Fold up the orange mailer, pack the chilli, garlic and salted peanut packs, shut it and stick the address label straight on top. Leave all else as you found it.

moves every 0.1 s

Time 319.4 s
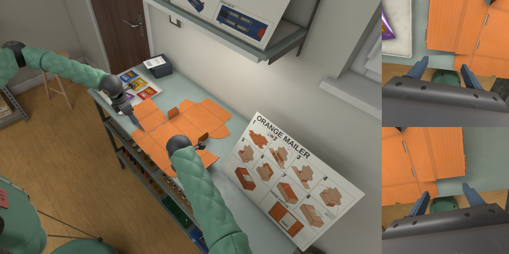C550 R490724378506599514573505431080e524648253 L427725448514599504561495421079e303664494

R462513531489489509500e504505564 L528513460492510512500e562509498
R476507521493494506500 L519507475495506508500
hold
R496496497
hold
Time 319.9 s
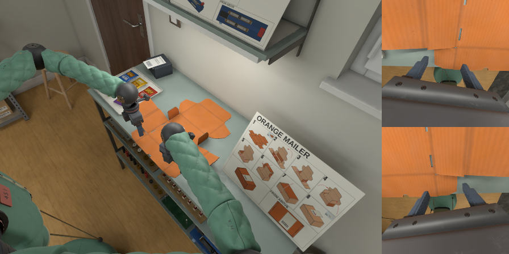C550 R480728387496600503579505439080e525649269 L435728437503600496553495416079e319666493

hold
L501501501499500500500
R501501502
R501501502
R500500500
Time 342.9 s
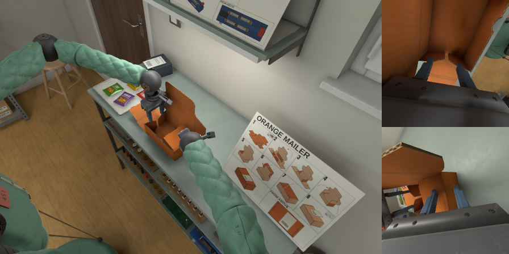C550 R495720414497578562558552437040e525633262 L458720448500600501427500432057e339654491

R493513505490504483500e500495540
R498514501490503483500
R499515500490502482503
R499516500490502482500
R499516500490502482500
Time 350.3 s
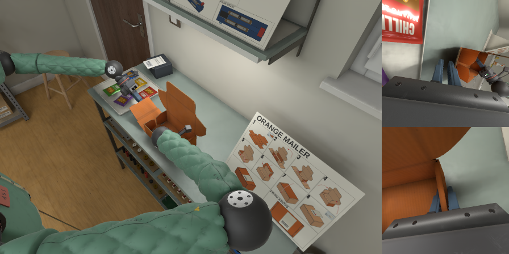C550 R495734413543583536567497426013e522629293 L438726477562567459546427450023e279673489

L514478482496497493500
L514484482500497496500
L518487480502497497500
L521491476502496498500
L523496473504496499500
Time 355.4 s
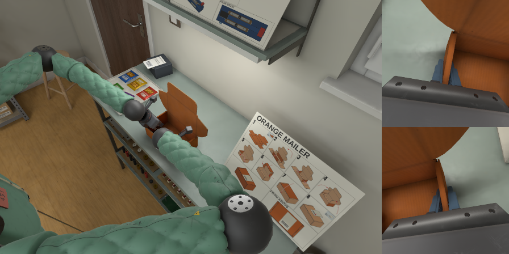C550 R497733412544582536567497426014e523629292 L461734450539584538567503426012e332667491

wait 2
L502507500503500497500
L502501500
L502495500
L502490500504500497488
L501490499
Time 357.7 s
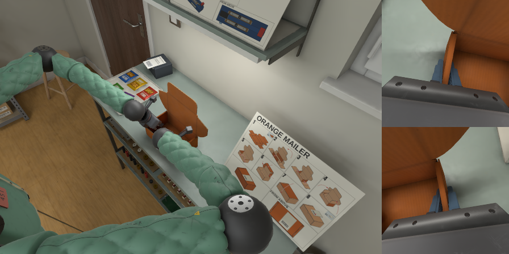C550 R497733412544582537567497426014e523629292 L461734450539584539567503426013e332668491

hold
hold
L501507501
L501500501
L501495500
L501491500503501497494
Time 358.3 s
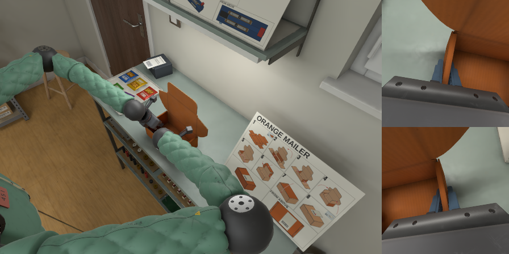C550 R497733412544582536567497426014e523629292 L461733450539584538567503426013e332668491

L500491500503500498494
L500495500503500499494
L500498499503500499495
L500498499502500499495
L500498499502500499500
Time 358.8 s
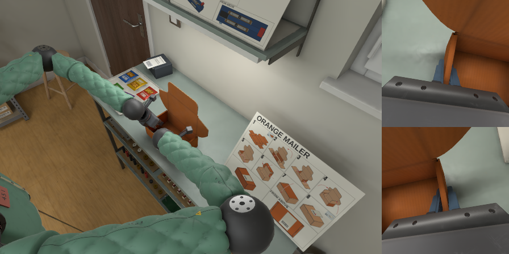C550 R497733412544582537567498426014e523629292 L461732450540583539567503426009e331667491

hold
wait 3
L500501500502500499506
L500504500e504502499
L500505499
L501505499
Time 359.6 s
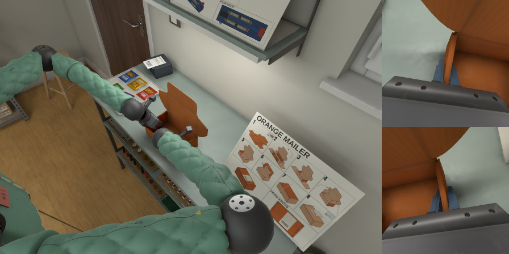C550 R496733412544582537567498426014e523629292 L461733450541583539567502426009e331667491

L501507499502500500506
L500510499
L500513499
L500515499
L500515499503499500506
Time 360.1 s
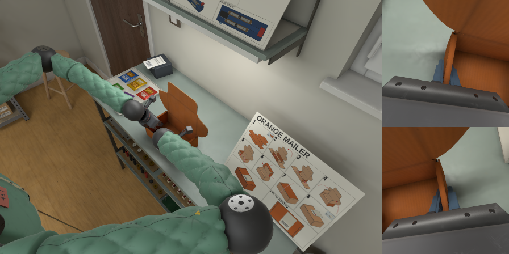C550 R497733412544582537567497426014e523629292 L461734450541583538567502426010e331668491

hold
hold
hold
hold
R501504499501500498522 L501511499504500499526
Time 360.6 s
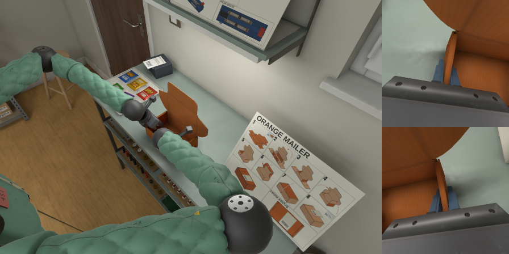C550 R497733412544582536567497426014e523629292 L461734450540583538567502426009e331668491

L501508499
R500501499 L501502500
R500496499 L501496500e505499499
R500487499 L501487499503499498500e505494500
R500476499502500499500 L500476499502499499500e504490501
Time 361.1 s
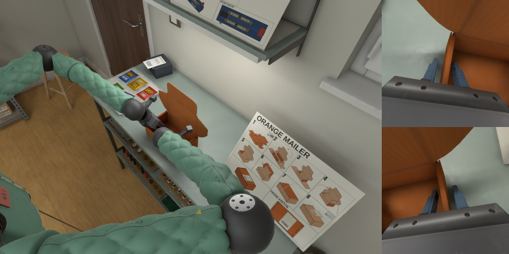C550 R497732412544582536567497426036e523628291 L462732450540583539566503425035e332666491

R498461496499500504500e499477491 L497461498497499502500e501483503
R497451493496500510500e498469485 L492451498491499506500e499476504
R497457487496499514500 L483455500488499510500e494477504
R499472482497497516464 L473467505488500512500e486482504
R504480480497497517500 L466478518490500510500e474486504
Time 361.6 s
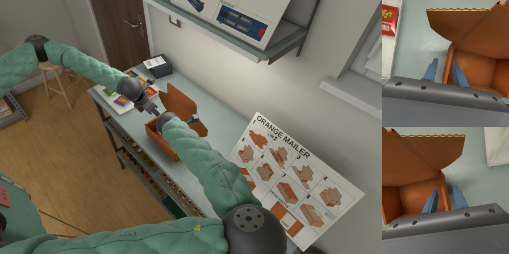C550 R496712407528590533568506427036e522616278 L455712451528592527567501426035e327655493

R507486480498497517500 L463488530493500508534e465490504
R510488480498497517500 L462495537494500507500
R512488479498497517500 L463497539493500507500
R513489478498497517500 L468501542493500507500
R515491477499498517500 L476505545494500507500e481498500
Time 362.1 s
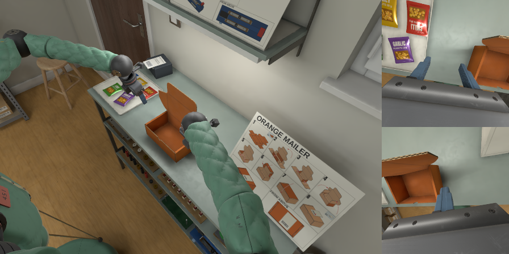C550 R502706396497595531567525430000e523619258 L437709471516598515567500426069e306651495

R518494476498498517500e500516477 L485510548494500507500
R519496476498497516500 L494512548494499507500
R512497485499498510500 L501516549495499506500
R503500494 L505518546496500505500
L508520547496500505500
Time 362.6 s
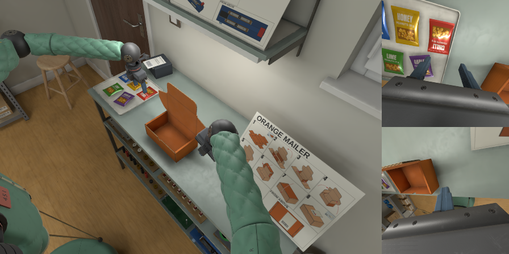C550 R509704387475593529563538432000e522625247 L434717497504600504567501426069e305652495

R498498500500500500500 L510519542496500504500
L507512525498500503500
L502503507
L500498499
hold
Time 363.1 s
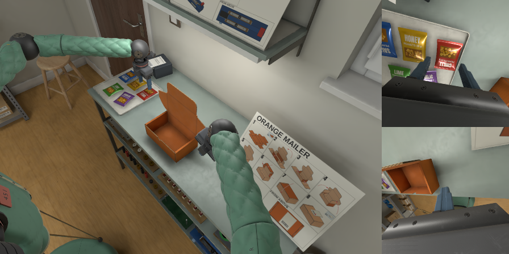C550 R509704387475593528563538432000e522625247 L437722509499600500567501426069e311655495

hold
hold
R500500500 L499500501
R500500500
hold
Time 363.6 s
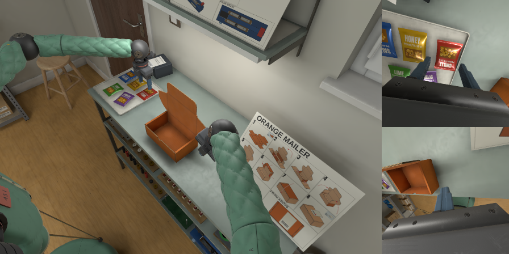C550 R509704387475593528563538432000e522625247 L437722509499600500567501426069e312655495

hold
L499518499e510507499
L499535499
L499535499
L499521500500500499500
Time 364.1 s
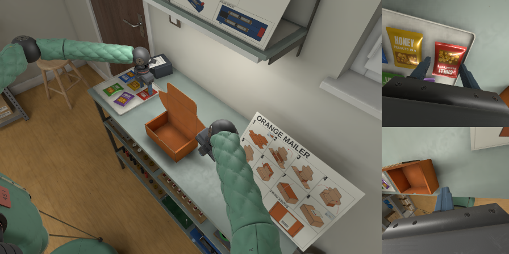C550 R509704387475593529563538432000e522625247 L437733509499600500567501426069e313659494

L499509500
hold
hold
L499499499500500500468
hold
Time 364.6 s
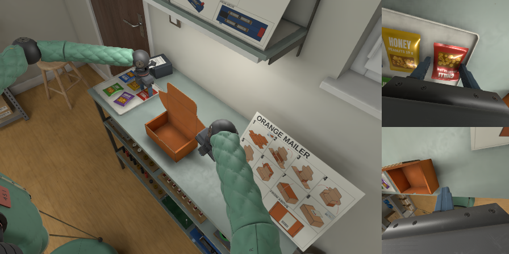C550 R509704387475593529563538432000e522625247 L437736509500600500567500426062e312660494

hold
hold
L499497499
L499488499
L500477498
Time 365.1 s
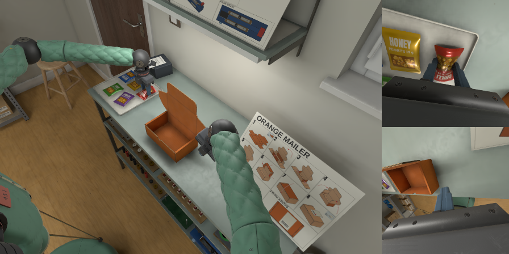C550 R509704387475593528563538432000e522625247 L437734509500600500567500426038e312659494

L502464494
L504456490e509486501
L503469492e511487501
L501487497e510496500
hold
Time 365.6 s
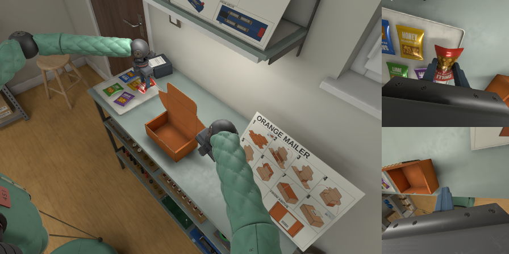C550 R509704387475593529563538432000e522625247 L439720506500600500567500426038e312653495

hold
hold
hold
hold
L504484482
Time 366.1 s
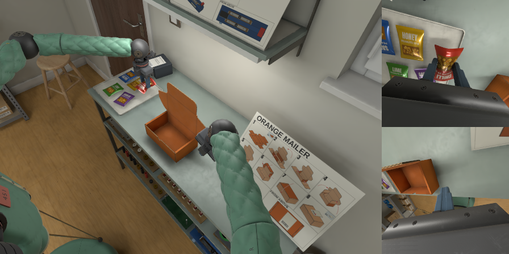C550 R509704387475593529563538432000e522624247 L439720506500600500567500426038e312653495

L508472464
L506473452
L500482448
L495488446e506497500
L493492446
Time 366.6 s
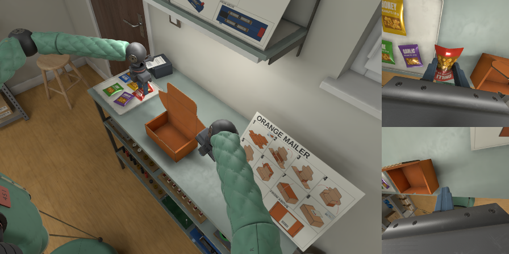C550 R509704387475593529563538432000e522624247 L439709479500600501567501426038e313650495

L499494447
L508495448
L517495449e536503497
L523495449e542500496
L527495452
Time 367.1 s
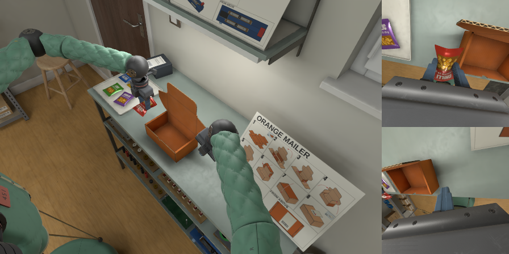C550 R509705387475593528563538432000e522624248 L447707452500600501567501426038e325650494

L529496455
L532496458
L536499460e553503487
L540502464
L541504469
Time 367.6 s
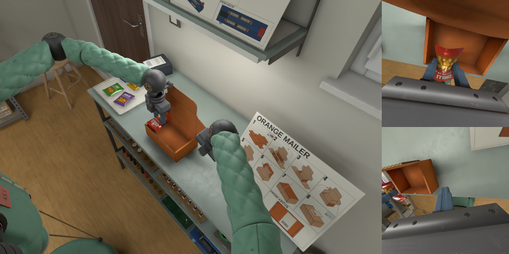C550 R509704387475593529563538432000e522624248 L466707431499600500567501426038e351651488

L542508471
L541514474
L529529483e535517482
L517543491e521522487
L507548498
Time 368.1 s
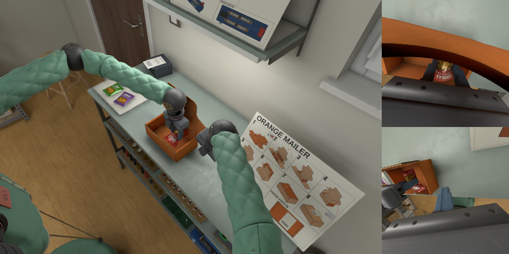C550 R509704387475593529563538432000e522624248 L483722421499600500567501426038e370657479

L501546500
L499533501
L498519500500501499532
L498507500
L498502500500500500500
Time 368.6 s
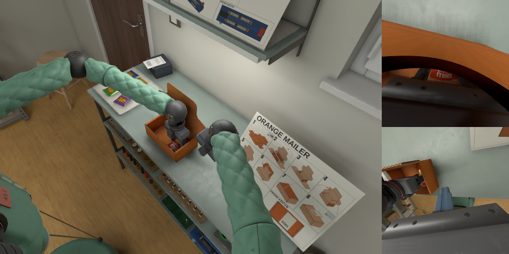C550 R509704387475593529563538432000e522624247 L483736421500600500567500425068e371666478

hold
L499495500
L499476500e504489500
L498456500e503480502
L494445500e501477503
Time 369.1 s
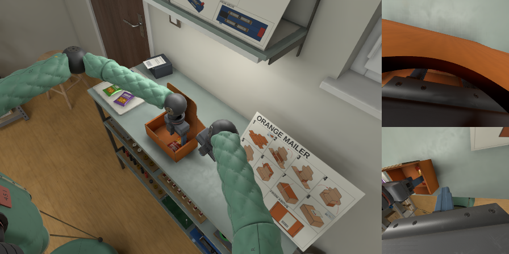C550 R509704387475593529563538432000e522624248 L483724421500600500567500426070e371661479

L488448500e496478505
L475456509e482481511
L462467520e468486516
L457481532500498500500
L459494539499496500500
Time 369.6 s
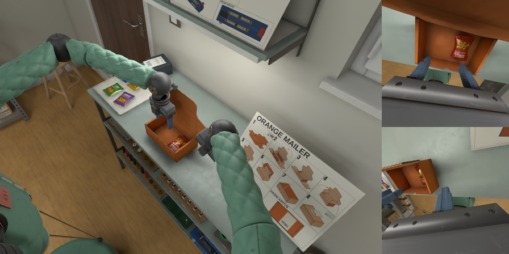C550 R509704387475593529563538432000e522624248 L467707431500600500568500427070e356651486

L460500542499495501500
L461500541500495501500e456501512
L460500542501494500500e454497511
L461499541500495500500
L461500542500495500500
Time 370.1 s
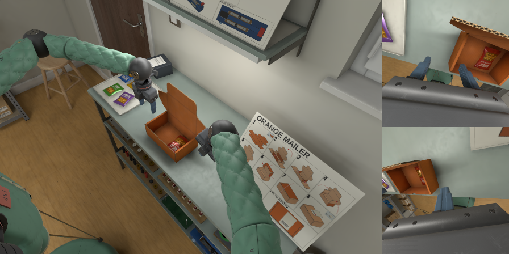C550 R509704387475593529563538432000e522625247 L447707454500600500575500434070e329650493

L462500542500495500496
L461503541500495501500e458501503
R499499500 L462505541500495501500e462501501
L462508540500494500500e461502500
L462513540500494500500e464506498
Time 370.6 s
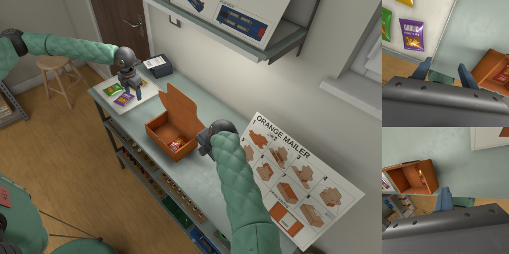C550 R509705387475593529563538432000e522625247 L427711476500600500581500442066e304650495

L464516539500495500500e468508497
L464519539501495500500e469506496
L464523537501495500500e473506496
L468520534500496500500
L479513521500497500500
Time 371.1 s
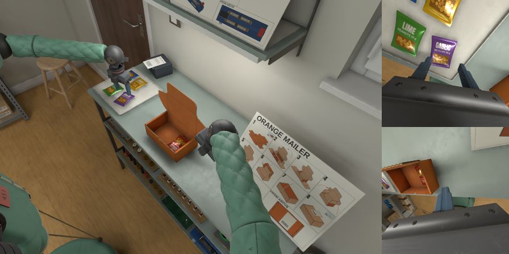C550 R509704387475593528563538432000e522624248 L409722496500600500586500449066e284653493

L492503508
hold
hold
hold
hold
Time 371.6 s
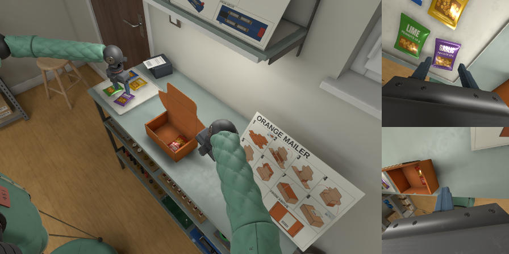C550 R509704387475593528563538432000e522624248 L409722497500600500586500449066e282653493

L499498498
L500497498
hold
L500498499
hold
hold
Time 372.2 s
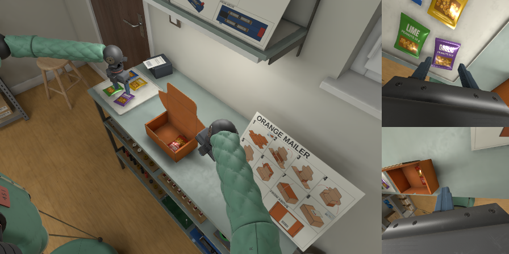C550 R509704387475593528563538432000e522624248 L409722497500600500586500449066e283653493

L498519498
L497538498500499500500
L497535498
L499520499
L500507498
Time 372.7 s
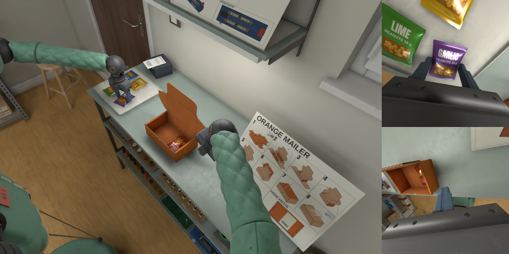C550 R509704387475593528563538432000e522624248 L408736496500600500587500450066e283658492

hold
hold
L499498499500500500490
L499499500500500500490
L500499500500500500490
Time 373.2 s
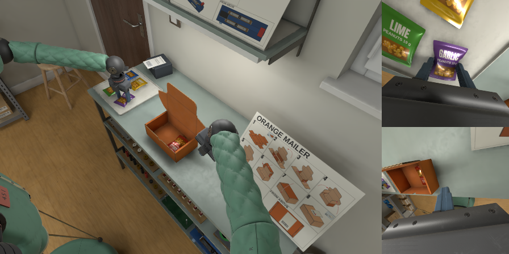C550 R509704387475593528563538432000e522624248 L408736496500600500587500450056e283658492

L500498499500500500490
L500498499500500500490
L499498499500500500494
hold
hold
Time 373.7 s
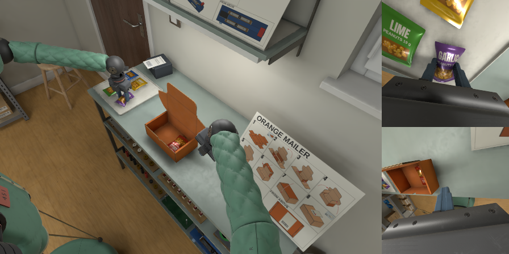C550 R509704387475593528563538432000e522624248 L408736496500600500587500450040e283658492

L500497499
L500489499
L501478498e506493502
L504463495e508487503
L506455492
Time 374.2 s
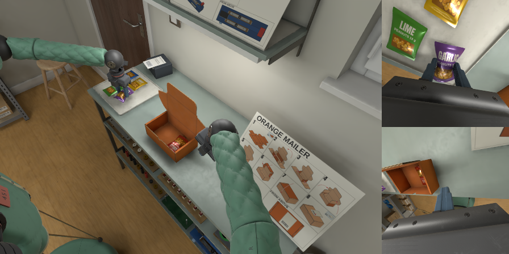C550 R509704387475593528563538432000e522624248 L410725495500600500587500450040e283655493

L505469493
L502489497
hold
hold
hold
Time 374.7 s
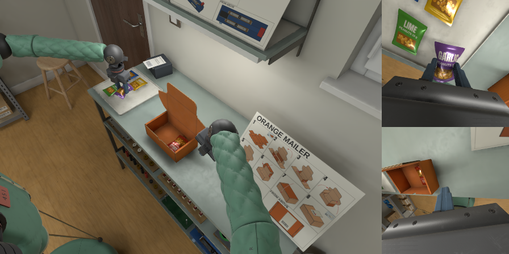C550 R509704387475593528563538432000e522624248 L411720494500600499587500450040e284653493

hold
hold
L511484484501502500500
L524471470501505500500
L532471460500507500500e540494506
L533480457500507500500e543497505
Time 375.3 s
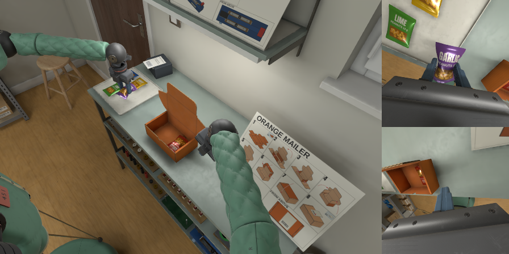C550 R509704387475593528563538432000e522624248 L419712484500600500583500445040e292651494

L534486455500506500500e546498504
L534489456500506500500
L534491457500506500500
L535494456500506500500
L536496458500506500500e552504497
